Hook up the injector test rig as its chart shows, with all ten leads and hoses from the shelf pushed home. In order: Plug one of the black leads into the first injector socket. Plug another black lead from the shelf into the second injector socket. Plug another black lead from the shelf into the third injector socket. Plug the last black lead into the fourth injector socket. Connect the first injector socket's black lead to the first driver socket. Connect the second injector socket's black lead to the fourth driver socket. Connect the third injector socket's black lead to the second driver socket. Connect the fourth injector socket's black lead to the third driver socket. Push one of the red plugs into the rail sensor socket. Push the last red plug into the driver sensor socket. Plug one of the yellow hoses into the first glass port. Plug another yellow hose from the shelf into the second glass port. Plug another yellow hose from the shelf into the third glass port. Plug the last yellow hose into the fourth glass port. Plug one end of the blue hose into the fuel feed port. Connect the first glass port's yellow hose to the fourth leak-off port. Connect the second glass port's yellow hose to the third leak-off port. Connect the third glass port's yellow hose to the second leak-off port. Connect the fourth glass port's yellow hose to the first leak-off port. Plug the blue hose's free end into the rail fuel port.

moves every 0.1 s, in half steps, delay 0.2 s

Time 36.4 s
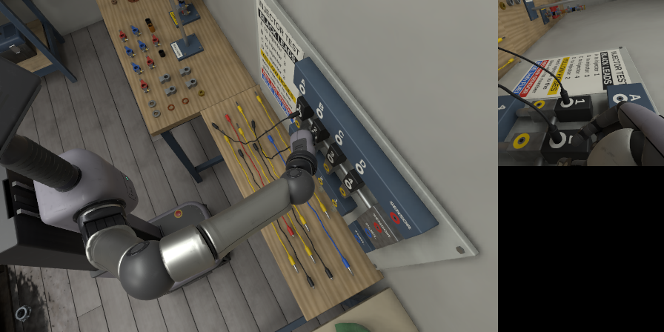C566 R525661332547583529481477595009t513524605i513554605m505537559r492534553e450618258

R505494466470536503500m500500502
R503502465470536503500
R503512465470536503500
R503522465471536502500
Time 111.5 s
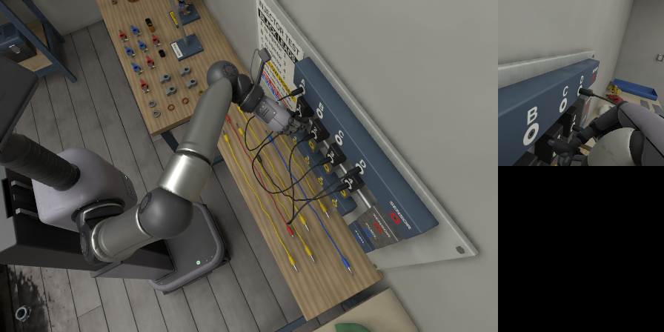C566 R518645340563575520545486412003t514528605i513550606m506538554r492536548e455617282

R517498509
R509498508498498497500
R502498506486500491500
R500500507472500486500
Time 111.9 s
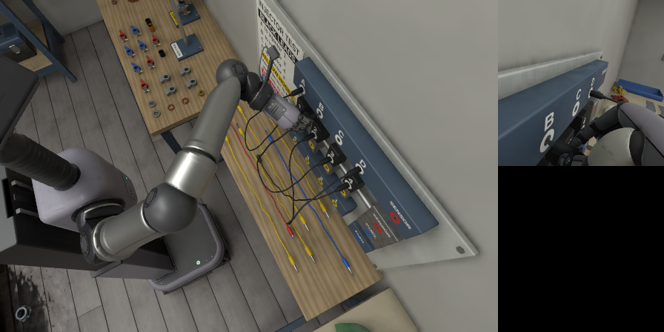C566 R523645342562575521547486413003t513528605i513550606m506538554r492536548e456619284

R500502510463500481500t500509497i502489496
R500502510460500480500t500511496i502488495
R499502508459500479500t501512496i503486495m500500499r500500499
R500502507460500480500t501514495i502485494
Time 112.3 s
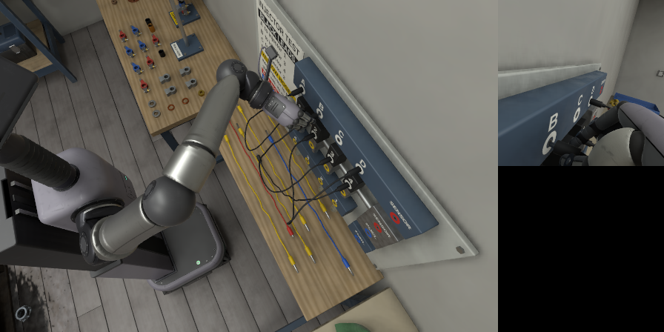C566 R523645342567573512545472415003t512528605i513550606m506538554r492536548e455619288

R500502507472500486500t502516494i503484494
hold
hold
hold
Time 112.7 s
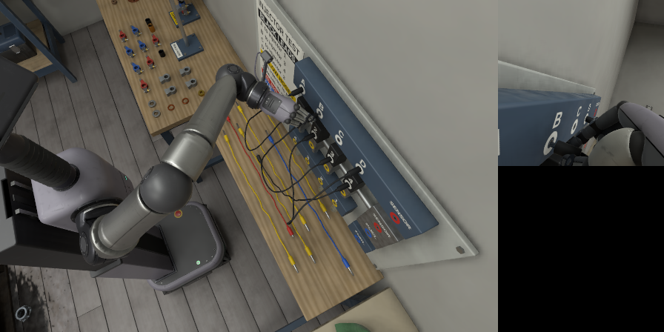C566 R523645343575566496541449424002t511529604i513550606m506538553r492536547e453618293

hold
hold
R502504506514502505500
R504504505528506511500t504522491i503476488
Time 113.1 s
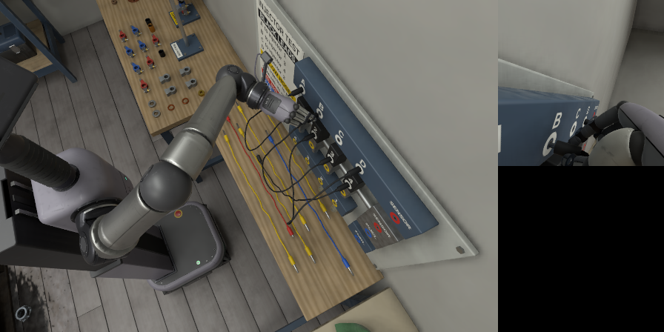C566 R523645342576565495540447425002t511530604i515550606m506538553r492536547e453618294

R506504505541508517500t505527487i504471484
R506504505543508517500
R508502507545508519500t506528487
R508502507543508520500
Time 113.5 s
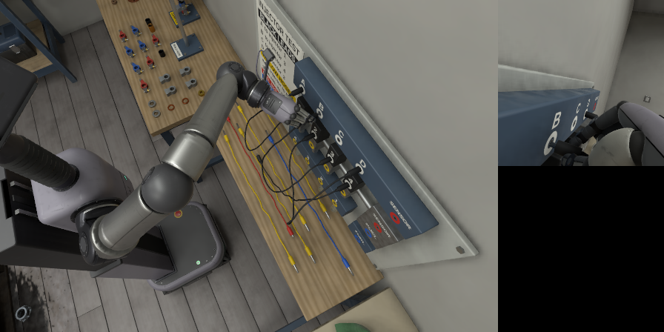C566 R524645343573569501540459418001t511530604i513550605m506538553r492536547e454619293

R510502507543510520500
R512504509540510520500
R510504510530506513500
hold
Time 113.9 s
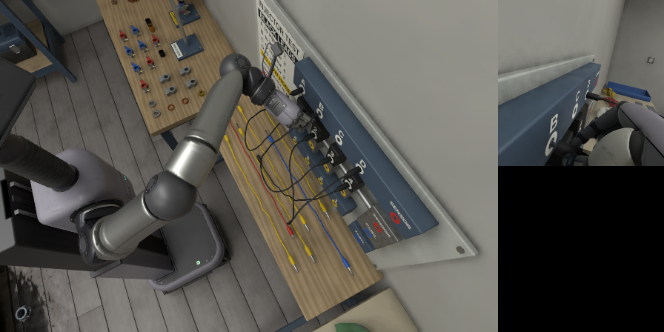C566 R524645343565574515538486409001t511530604i513550605m506538553r492536547e456620290

hold
hold
R506502511498500501500
R506502511486500495500
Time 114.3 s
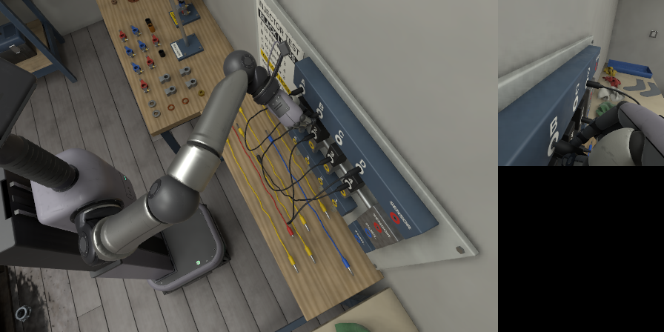C566 R524645343562575523535499406001t511530604i513550605m506538553r492536547e457621289

R507504512473500488500
R505504514463498481500
R505506514459498479500
R507508512457498480500
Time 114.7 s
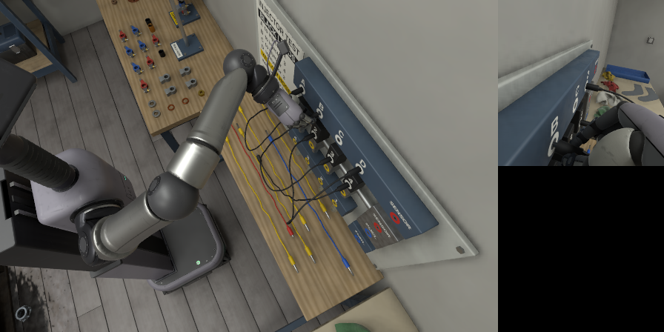C566 R524645343564575518535493407001t511530604i513550605m506538553r492536547e456621291

R507508512457500480500
R507508512457500480500
R507508512464500482500
R508506511487498492500
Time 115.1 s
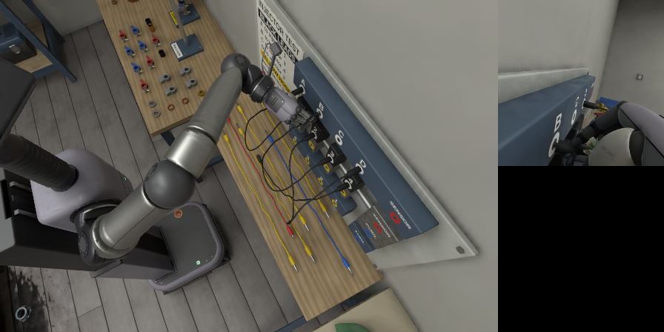C566 R524645344573569500533466412001t511530604i513550605m506538553r492536547e454621297

R512504509512498506500
R512502506532498516500
R514502505539498521500
R514502505543498523500
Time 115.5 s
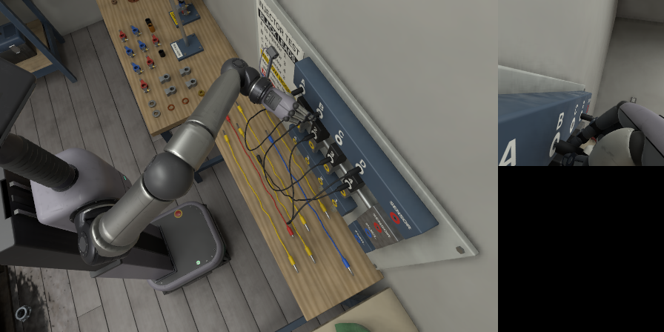C566 R524646344577564492530454416001t511530604i513550605m506538553r492536547e453621300

R514502505543498523500
R512502506544498522500t508527487i506471485
R513502508539498518500
R513504510516500508500
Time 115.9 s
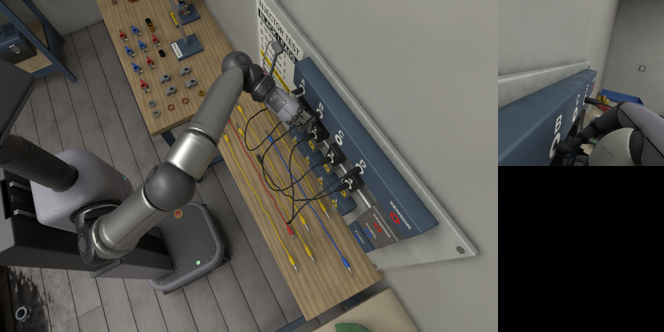C566 R525645344569572509534479408001t510530604i513550605m506538553r492536547e455621295

R510506513488500494500
R505506514466500485500
R505508514460498480500
R507508512457498480500
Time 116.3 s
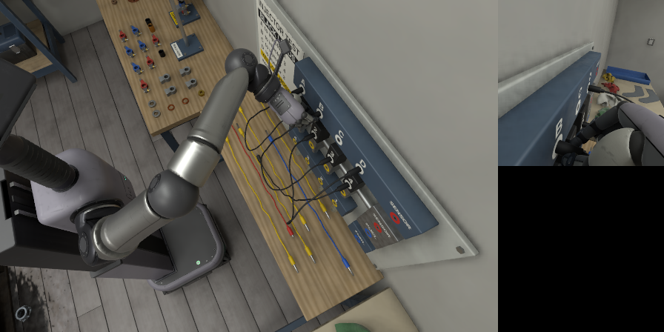C566 R525645344564574518535492407001t511530604i513550606m506538553r492536547e456621292

R507510512457498480500
R508510514457500480500
R510510513461500482500
R508510511472500486500
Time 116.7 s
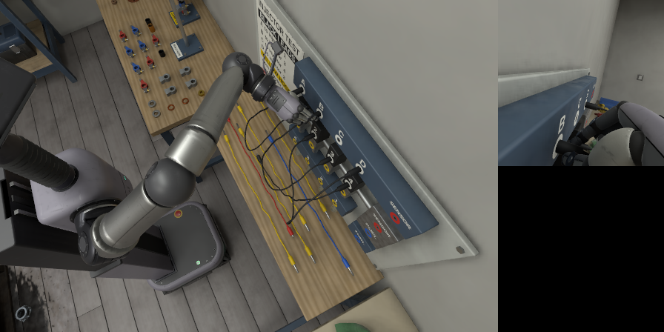C566 R525645344573569500533466412001t512531604i513551606m506538553r492536547e454621298

hold
hold
R510506507t506524488
hold
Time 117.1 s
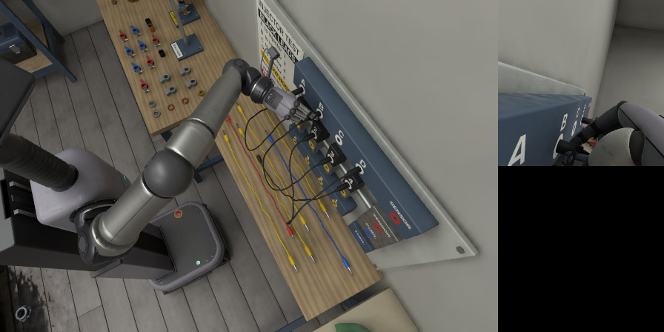C566 R525645345579561488528448420000t512532603i513551606m506538553r492536547e453622302

Rt505519492i505476490
R505504504t501507498i501491498
R501504502t500499500i500501500
R501502502t500497500i500501499
R498500501t501496500i500502499
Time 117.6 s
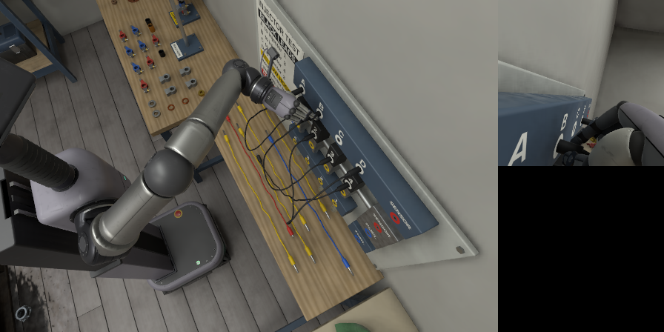C566 R525645345579560488528447420001t511532603i513553607m506538553r492536547e453622302

R482488503t501495500i500503499
R459476506500498500500t500497500e473470498
R422476506501492502500e448444492
R391486505504488502500t500499500i500499500m500499503r500499503e427426483
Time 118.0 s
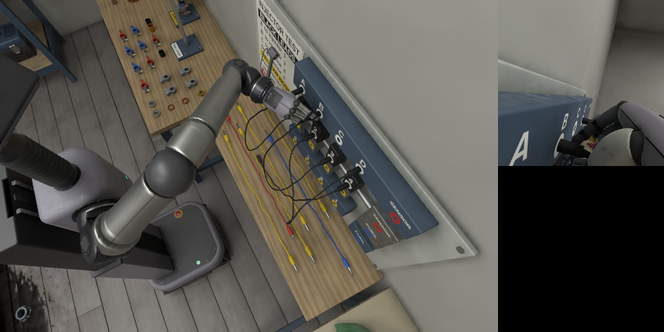C566 R524645345579561488529447420007t512527603i512556606m506538553r492536547e452621301

R370500501505484504500t500498501m500500505r500498505e430430470
R364510500505482504500t501498501i500498500r500498506
R363516501505478504500m500498504r500499505
R366522502505478504500m499498504r500500504
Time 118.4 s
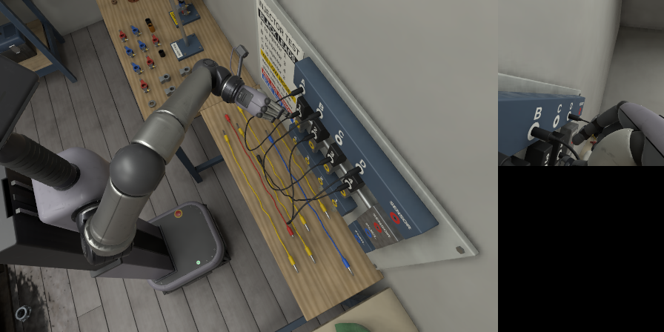C566 R506643346579561496535449422009t512525604i512556606m506537556r492534550e442611299

R368530505508476504500i500499500
R373544508511474504500
R386564512514472502500m500501502
R401584515517472502500
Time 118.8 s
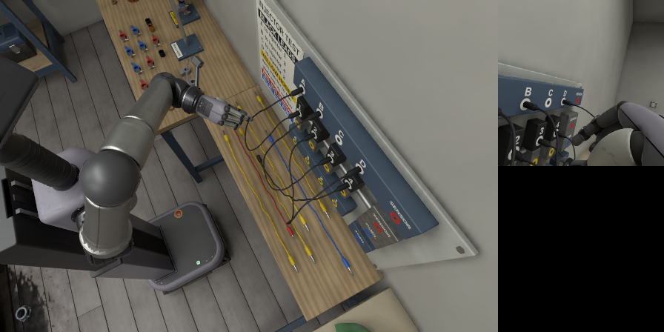C566 R483648347578563509547453425008t513524604i513555606m505535560r492534555e435604292

R422604519521472501500
R443618524524470502500
R463626523524472502500
R480630523524472502500
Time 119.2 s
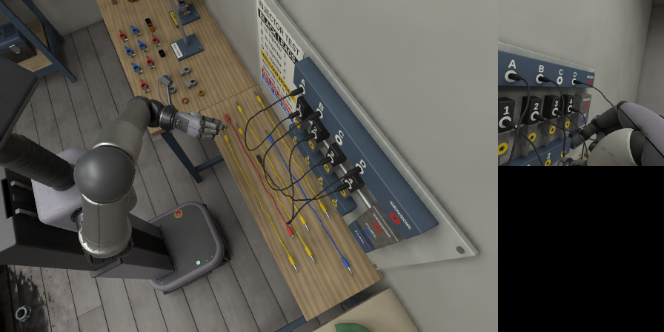C566 R467662350574561529559460430008t513524604i513555606m505536562r492534555e433603294

R491634517524470502500
R500636510522466503500
R509634498519462505500e546574558
R516630488518460507500e552578546
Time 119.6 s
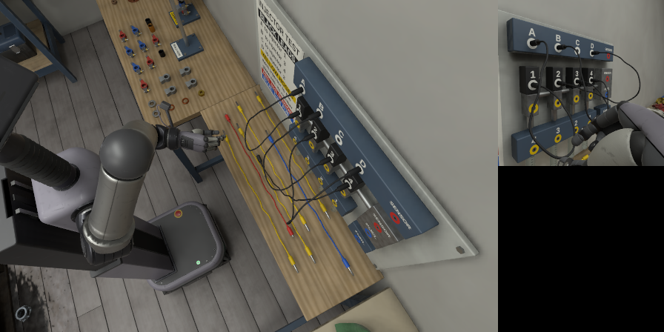C566 R463685354567555550571470437008t513524604i513555606m505536562r492534555e436610306

R525622476513458508500
R531614469509456508500
R537602462504454509500
R540592457503454510500
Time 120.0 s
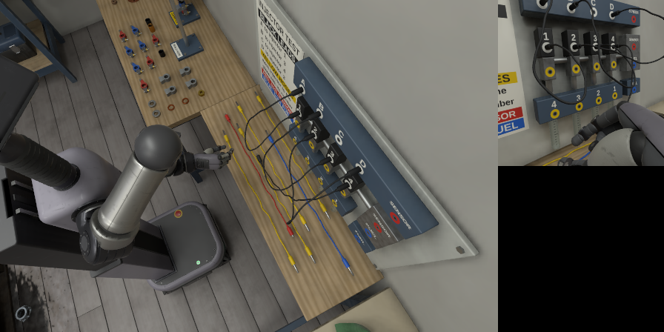C566 R466708353551551569586478453008t513524604i513555606m505536562r492534555e444623316

R545584456500454510500
R546576458497454510500
R548568464494454509500
R549560472493456510500
